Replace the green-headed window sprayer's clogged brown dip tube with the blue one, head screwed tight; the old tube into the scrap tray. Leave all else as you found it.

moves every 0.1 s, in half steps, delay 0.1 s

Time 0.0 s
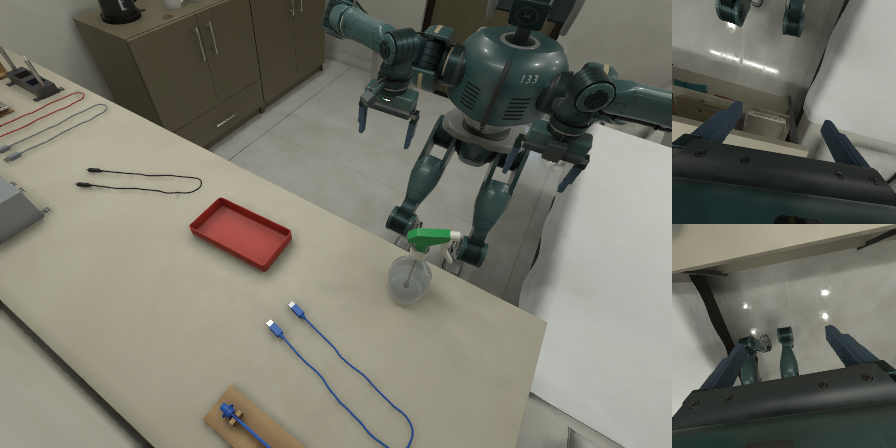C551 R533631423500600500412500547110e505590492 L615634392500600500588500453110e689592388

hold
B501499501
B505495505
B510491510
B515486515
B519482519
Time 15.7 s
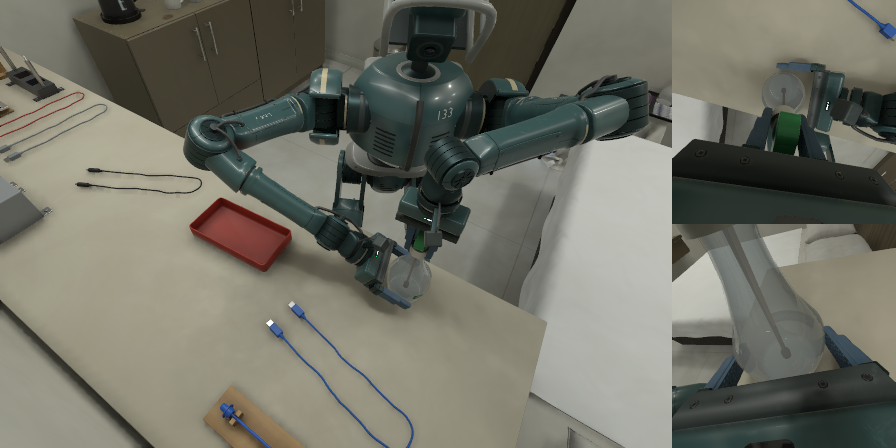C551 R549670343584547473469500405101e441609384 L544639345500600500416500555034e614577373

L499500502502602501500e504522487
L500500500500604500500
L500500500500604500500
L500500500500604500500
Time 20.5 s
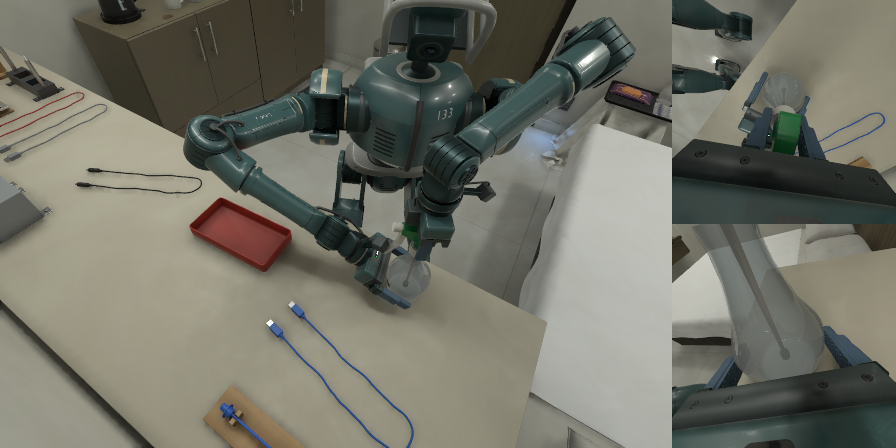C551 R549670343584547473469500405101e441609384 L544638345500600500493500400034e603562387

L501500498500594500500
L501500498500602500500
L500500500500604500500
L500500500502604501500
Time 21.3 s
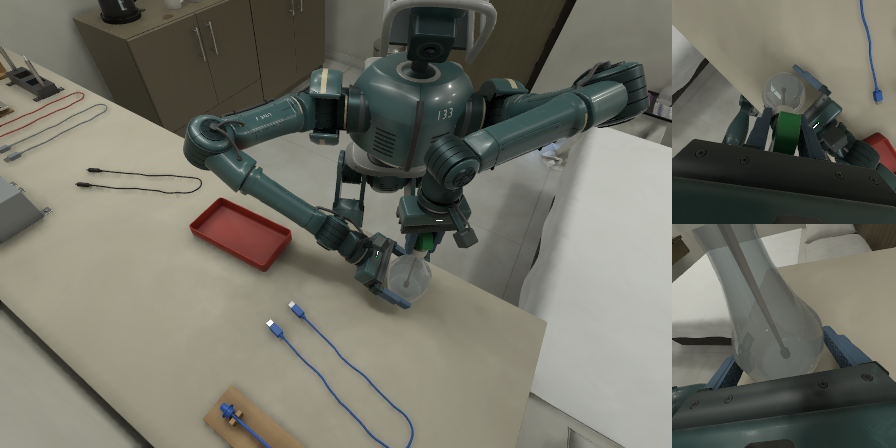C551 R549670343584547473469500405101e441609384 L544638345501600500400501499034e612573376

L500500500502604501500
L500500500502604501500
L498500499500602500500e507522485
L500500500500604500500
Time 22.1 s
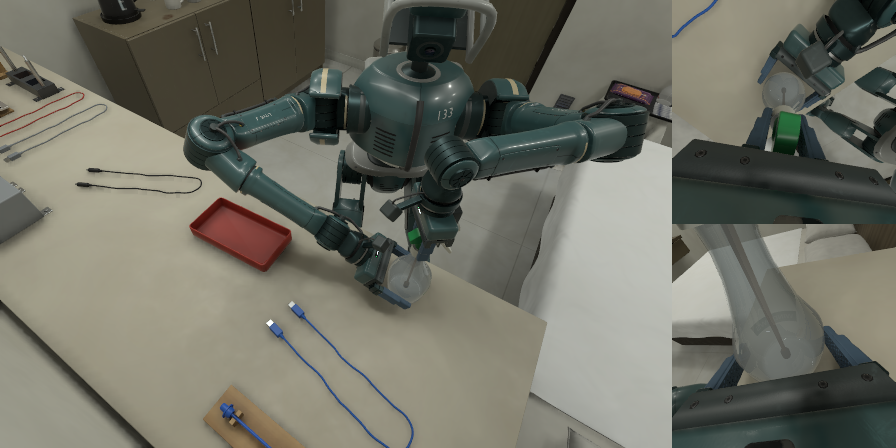C551 R549670343584547473469500405101e441609384 L544638345500600500498500600034e616585368

L500500500500604500500
L500500500502604501500
L500500500502604501500e500518492
L500500500500604500500
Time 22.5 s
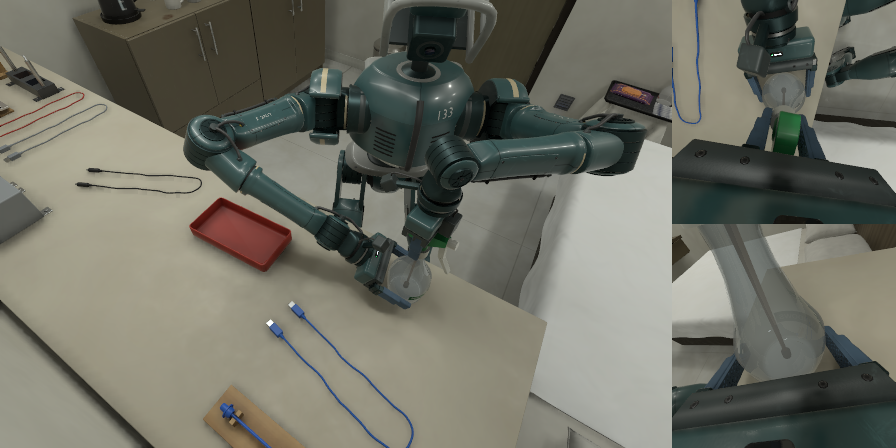C551 R549670343584547473469500405101e441609384 L544638345500600500569500572034e616590365

R500500500 L500500500500600500500
L500500500500582500500
R500500500500500500486 L500500500500558500500
L497500501500530500500
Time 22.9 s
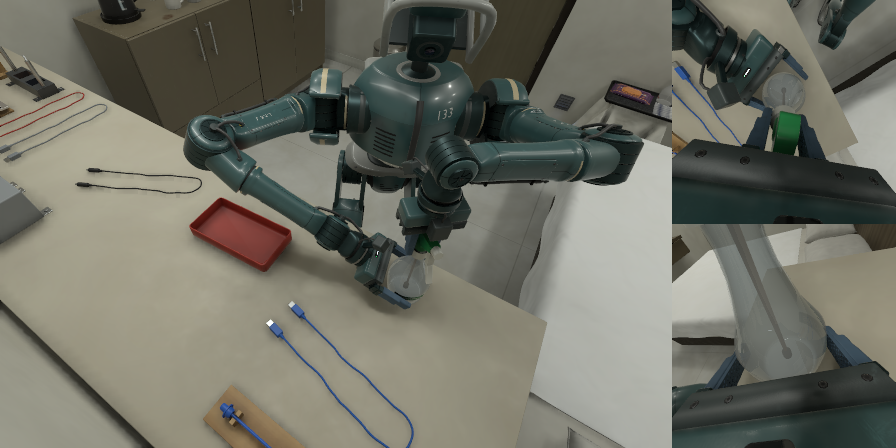C551 R549670343584547473469500405101e441609384 L544638345500600500599500513034e617594364

L500500500500504500500
L500498500500476500500
L500498500500452500500
R500500500498500499495 L498496499500428500500e500480508
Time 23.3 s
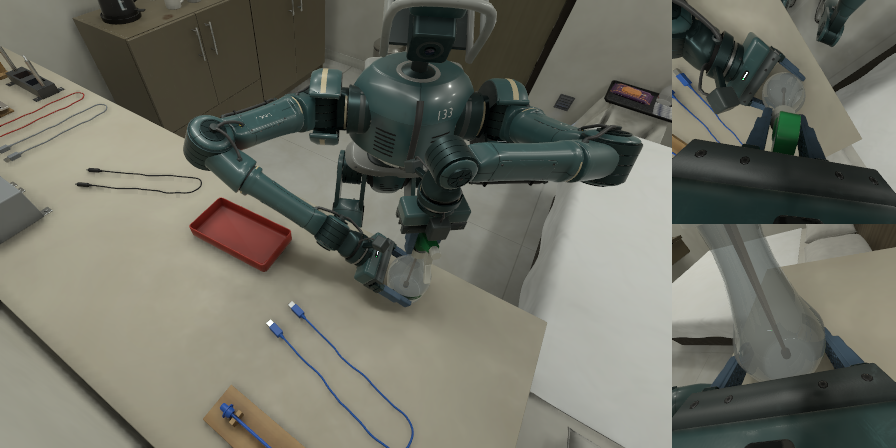C551 R549670343584547473469500405090e441609384 L544638345500600500598500518034e616594364

L498496499498408499500
L500496500497398501500
L500496500499396502500
L501494498500396500500e498474514
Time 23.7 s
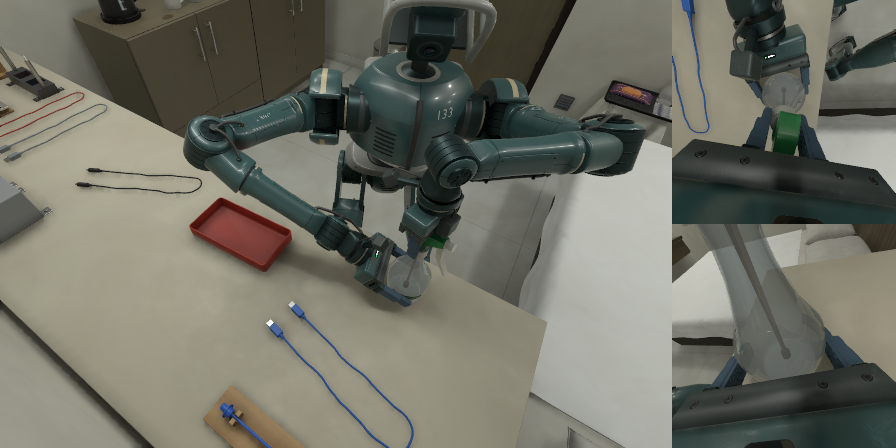C551 R549670343584547472469499405090e441609384 L544638345500600500565500576034e616590365

L500494500500396500500
L500494500498396499500
L500494500498394499500
L500494500500396500500e495470517
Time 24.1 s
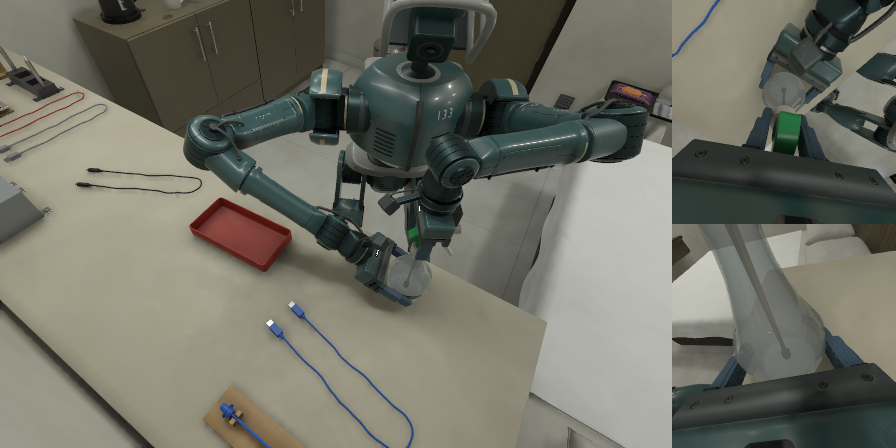C551 R549669343584546472469499405090e441609384 L544637345500600500492500600034e616585368

L500496500500396500500
L499494502498396499500
L499496502498396499500
L500496500500396500500
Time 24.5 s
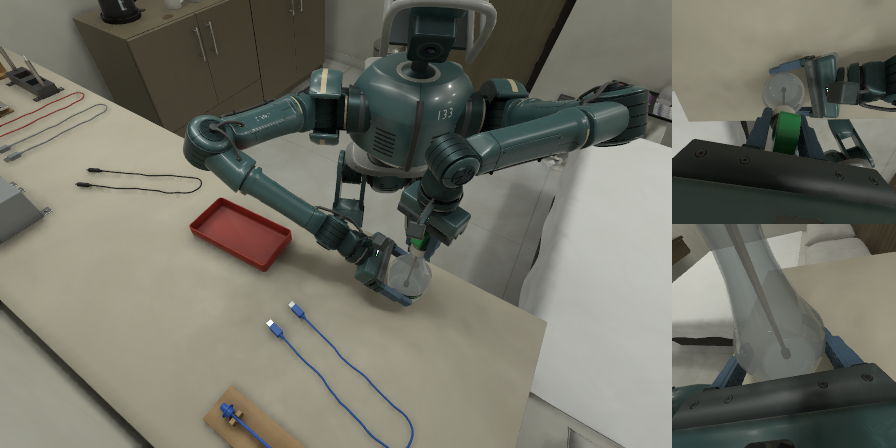C551 R549669343584546472469499405090e441609384 L544637345500600500424501565034e615579371

L502496501500394500500e489470522
L500494500500394500500
L499494502500396500500
L499496502500396500500
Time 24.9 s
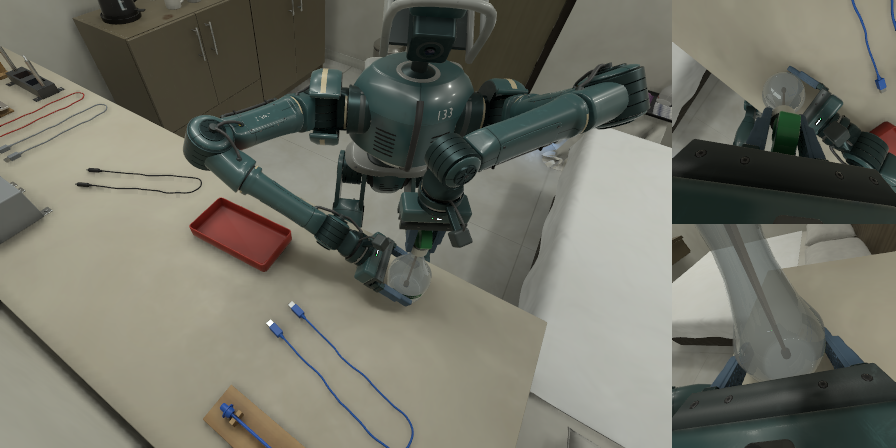C551 R549669343584546472469499405090e441609384 L544637345500600500400500492034e612574376

L499496502500396500500
L499494502500396500500e481470528
L500494500500396500500
L500496500502394501500
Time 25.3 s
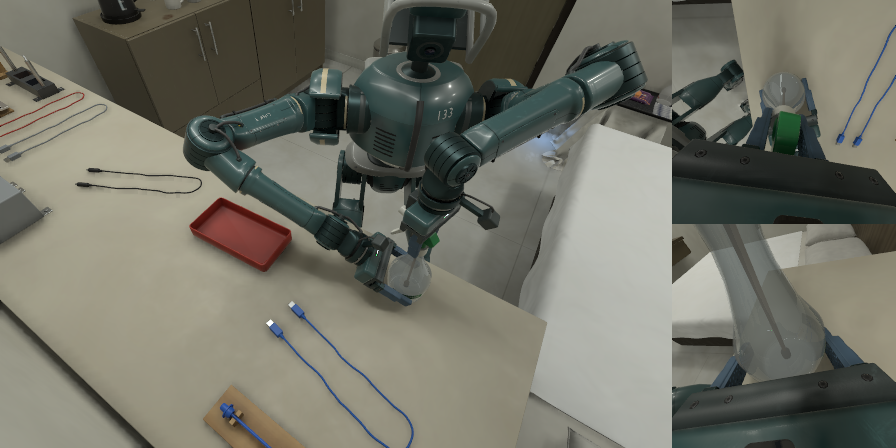C551 R549669343584546472469499405090e441609384 L544637345501600499435500424034e609568381

L500496500502400501500
L500494500500418500500
L499496502500442500500
L502500501500468500500
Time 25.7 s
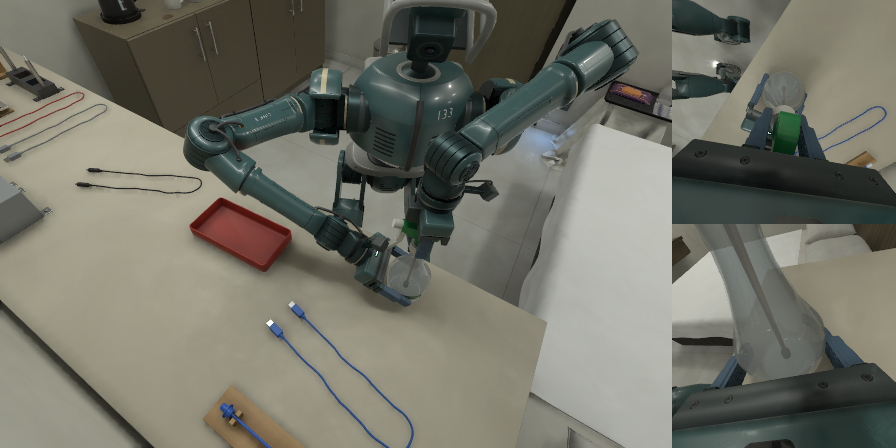C551 R549670343584547473469500405090e441609384 L544636345500600499497499400034e604563386

hold
hold
L500502500
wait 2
L500482500
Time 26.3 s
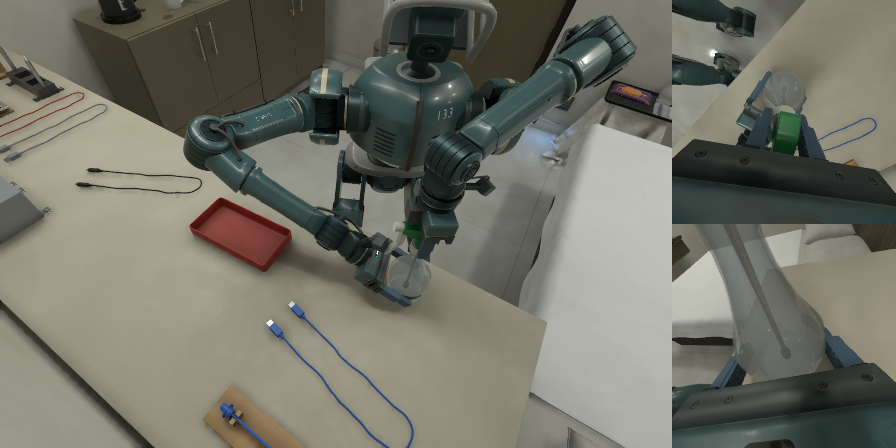C551 R549670343584547472469500405090e441609384 L544636345500600500506500400034e604562387

R500500500500500500512 L505464497
L524456489500504500500
L549458478502508501500
L575472467502512501500e564510491
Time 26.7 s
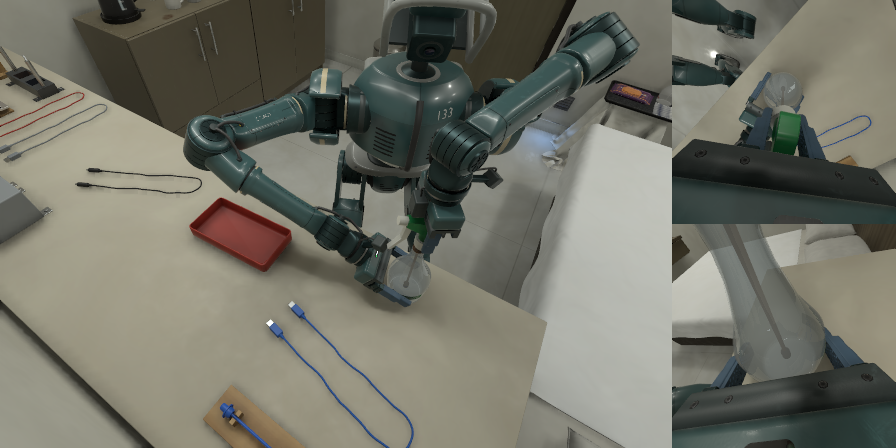C551 R549670343584547472469500405090e441609384 L546630344500600499504499400034e606561388

R500498500 L592490460500516500500e577520482
R497486501501500498500 L597502457500518500500e582532478
R493468502500500494500 L597502457500518500500e577536482
R486444506497500491500 L597502457501516498500e572540483
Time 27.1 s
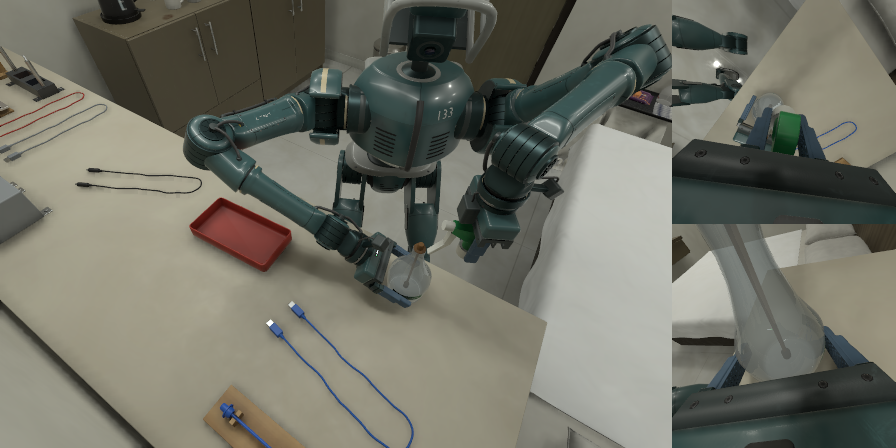C551 R549669343584546473469500405101e441609385 L565626336499600500493500400034e622565385

R479422508495500488460 L595500458499516497500e564536489
R474408509496500486460 L581500462498514499500
R474406511497500484460 L563500472500510500500
R472406508495500484460 L541500482501506498500
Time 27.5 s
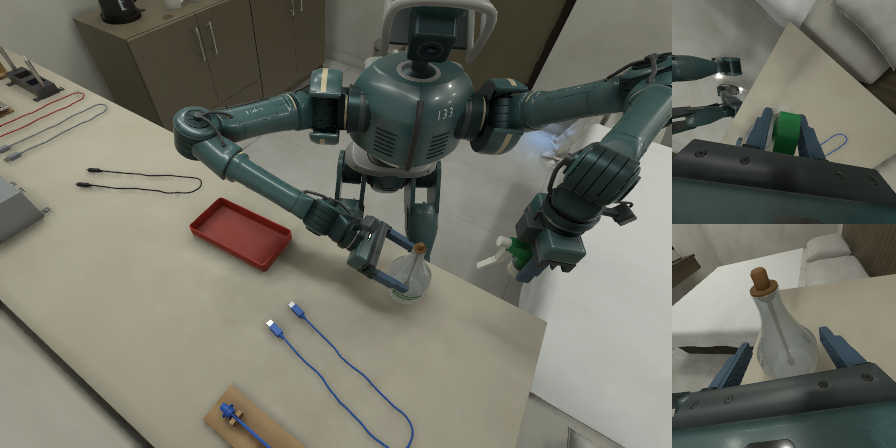C551 R544653345588539471469500405090e432610394 L585626327500600500481500402034e635573383

R474414509494500486460 L522500490501504498500
R479434508495500488500
R486454506499498491500 L503500499
R491474501499498496500
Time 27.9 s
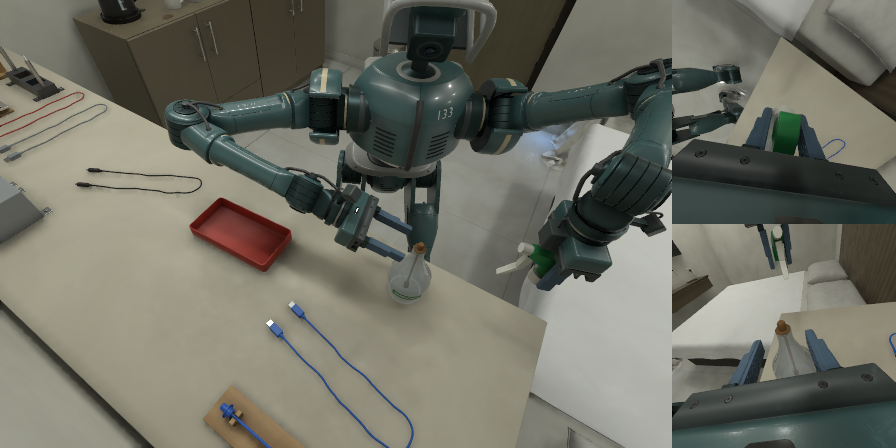C551 R538635347591528470468500405054e425613404 L591626324500600500478500402034e638574383

R496486499499500497500
R500494500
hold
hold
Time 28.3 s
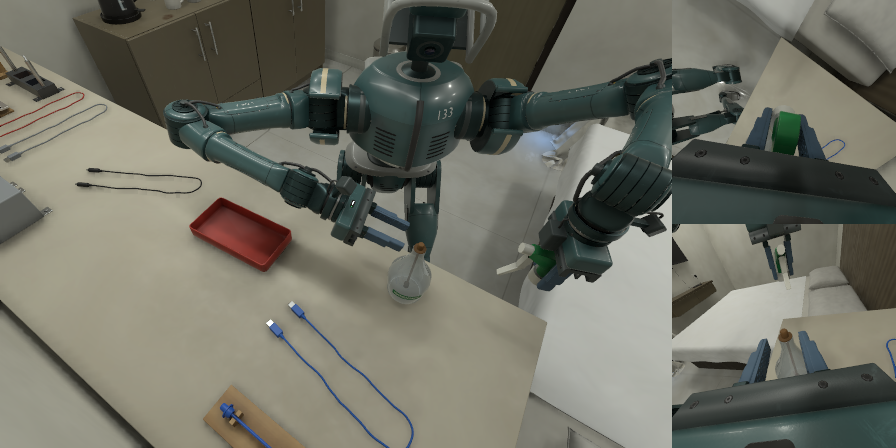C551 R537631347592526470469500405041e424613405 L591626324501600500478500402034e638574383

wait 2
R514504494500500500489
R530508491
R540510487
R539510489
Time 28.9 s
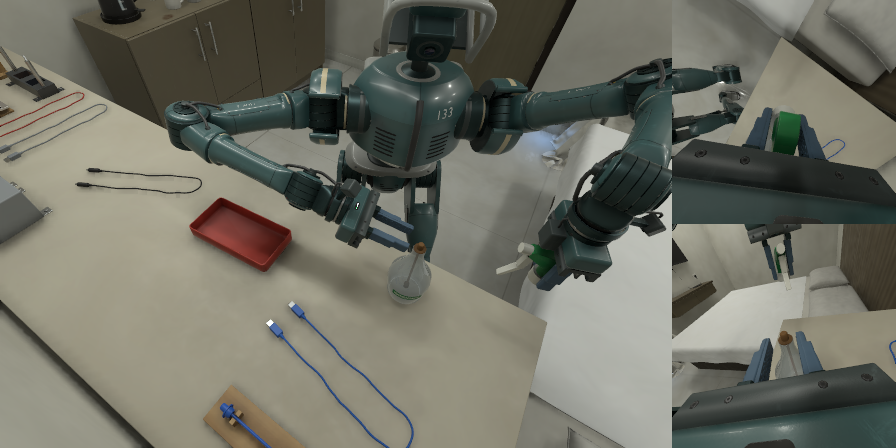C551 R540632346592526470469500405030e426612402 L591626324501600500478500402034e638574383

R528508492
R512504495
R503500497
hold
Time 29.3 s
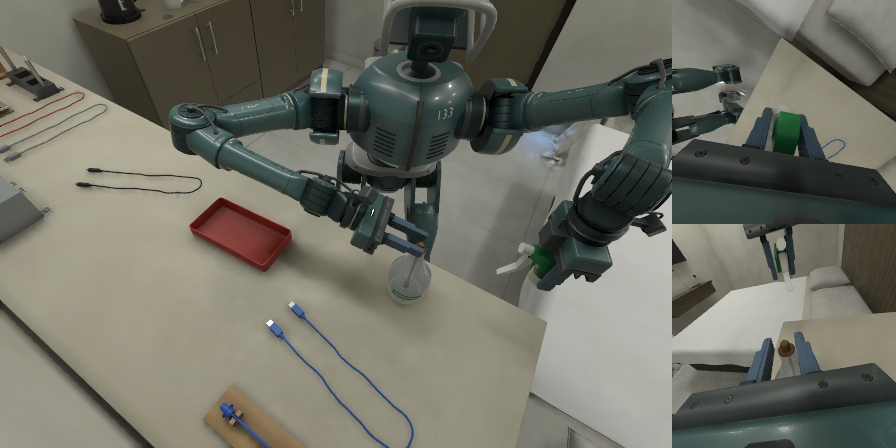C551 R546633344592526470469500405030e430610396 L591626324501600500478500402034e638574383

hold
R500500500500500500478
hold
hold
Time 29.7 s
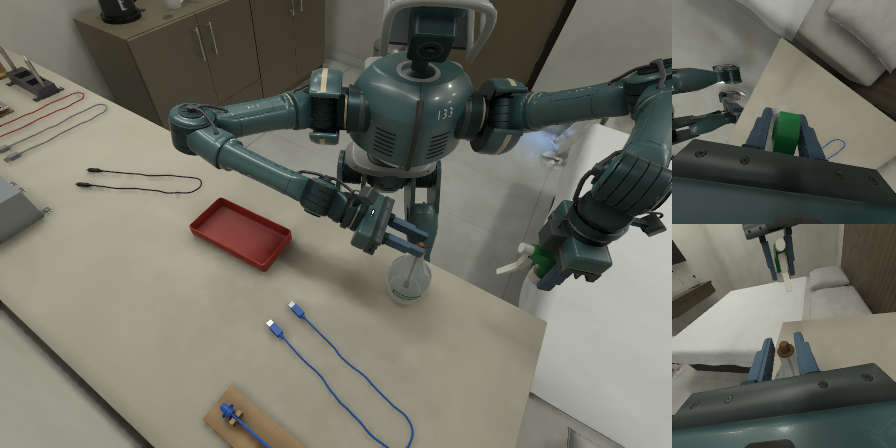C551 R546633344592526470469500405023e430610396 L591626324501600500478500402034e638574383

hold
hold
hold
R499500502500500500495
hold
R500500500
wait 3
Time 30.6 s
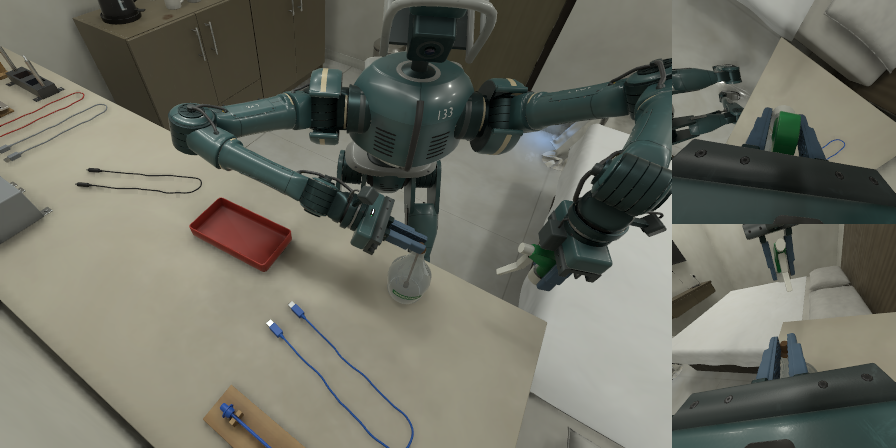C551 R546633344592526470469500405011e430610396 L591626324501600500478500402034e638574383

hold
R500480500
R500456500
R501432498
R501414498
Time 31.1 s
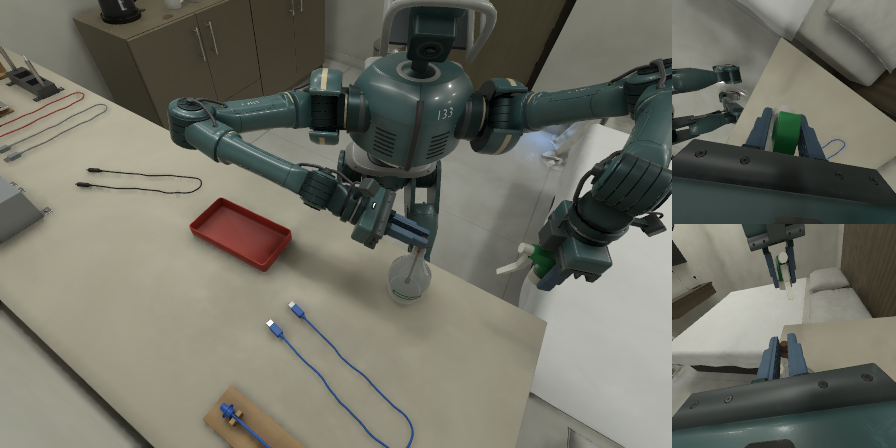C551 R546627344592526470469500405011e430607397 L591626324501600500478500402034e638574383

R501404498e507458513
R500404500e507462513
R501404498e507464511
R498406499498500499500
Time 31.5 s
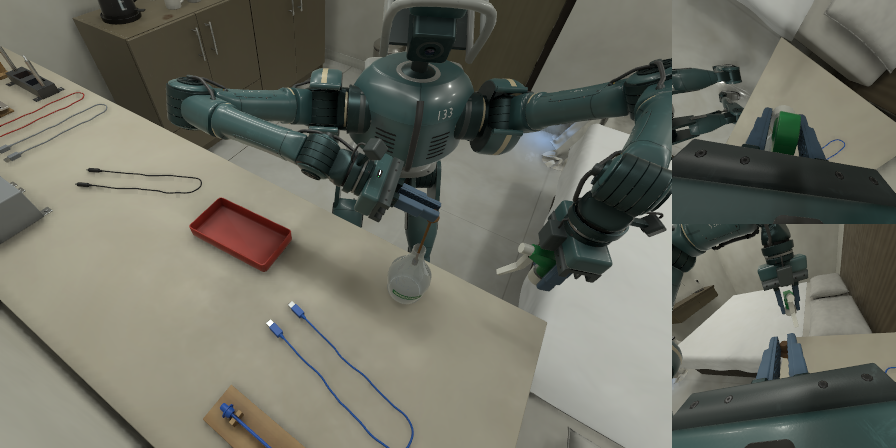C551 R546606344592526470469500405011e432598400 L591626324501600500478500402034e638574383

R491420503494498505500
R481442507489496509500
R469478511481494515500
R460512515475492519500
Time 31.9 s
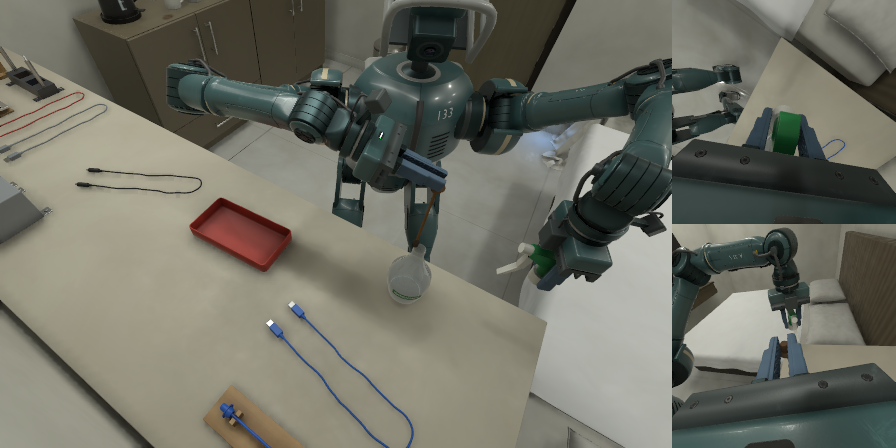C551 R543591345591529470471493405011e433591402 L591626324500600500478500402034e638574383

R455528517472488523500
R454530519472488523500
R454532519474486523500
R457530518474486521500
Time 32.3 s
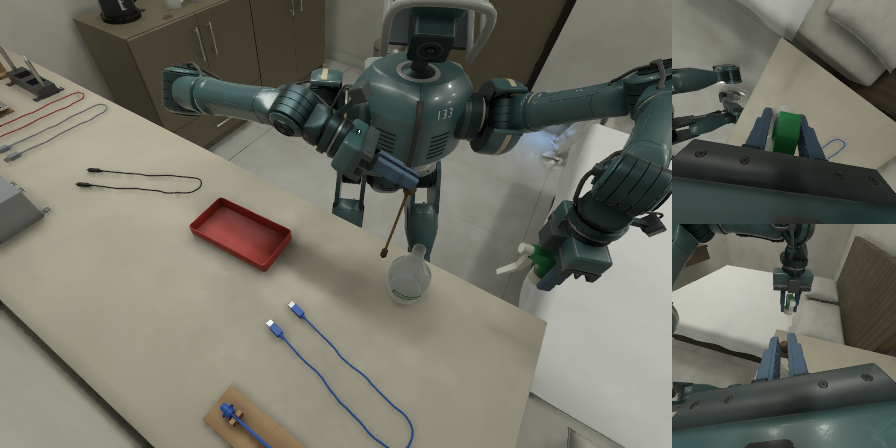C551 R533597349588537470482469407011e428596408 L591626324500600500478500402034e638574383

R457530518474486521500
R455530517474486521500
R455530517476484522500
R455530517476484522500
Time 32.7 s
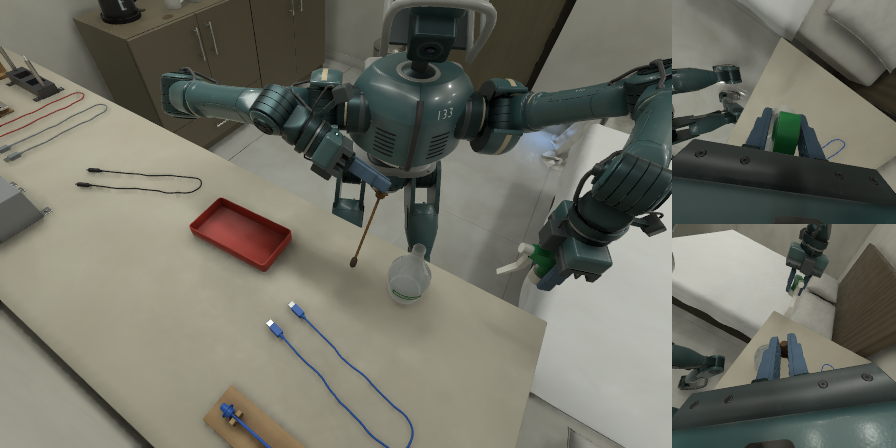C551 R523603353584545471498449414011e423602414 L591626324500600500478500402034e638574383

R455530517476484522500
R454528519476482522500
R454528519476482522500
R455530517476482522500
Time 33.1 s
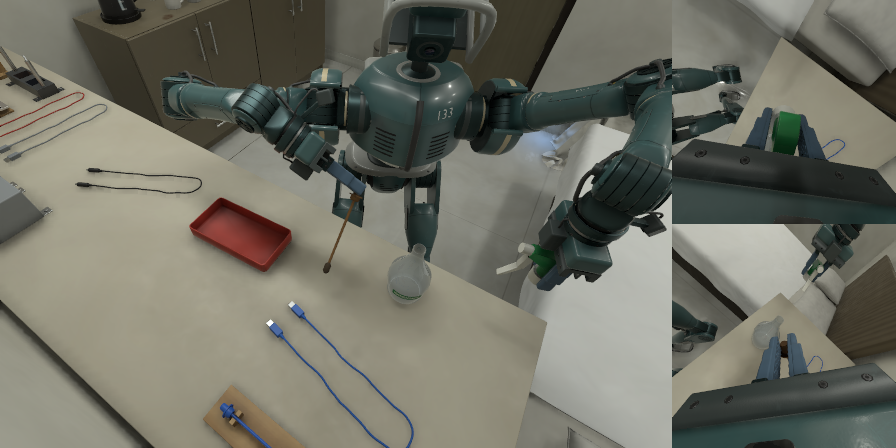C551 R513610357580554473518435426011e420607420 L591626324500600500478500402034e638574383

R457530518476480522500
R455530517478480523500
R455530517479480521500
R455530517479478521500
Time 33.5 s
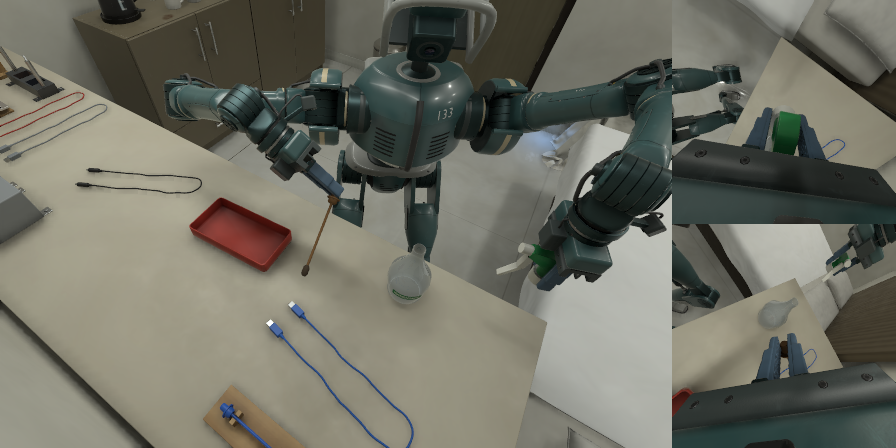C551 R503617361574562474539429442011e417612426 L591626324500600500478500402034e638574383

R454528519479478521500
R454528519481478521500
R455530517481476521500
R455530517481476521500
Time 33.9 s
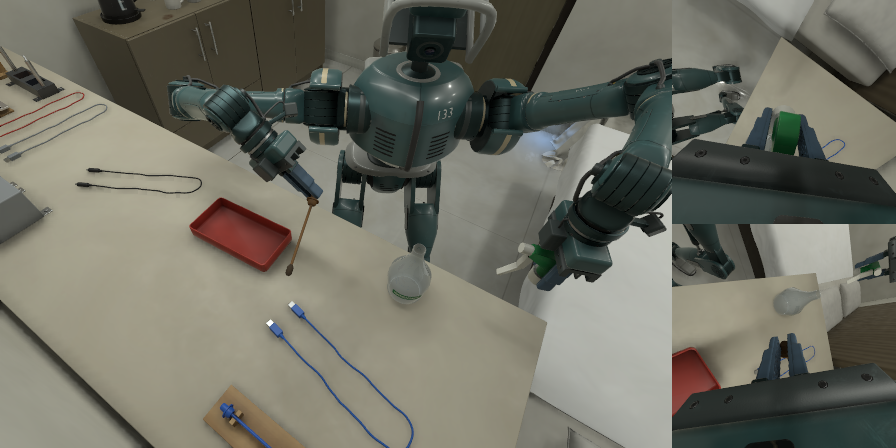C551 R493623365568569475559429462011e416616433 L591626324500600500478500402034e638574383

R453528517481476519500
R453528517481474519500
R453530517483474520500
R455530517483474520500
